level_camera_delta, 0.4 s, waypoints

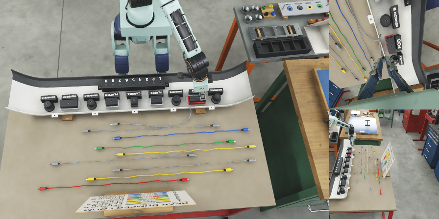R 234 1239 637, 23 97 1, -7 1 100, 14. Base. Camera 1397, 4 91 41, 100 -5 0

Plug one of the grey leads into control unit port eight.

R354502536498500539486 B500500500
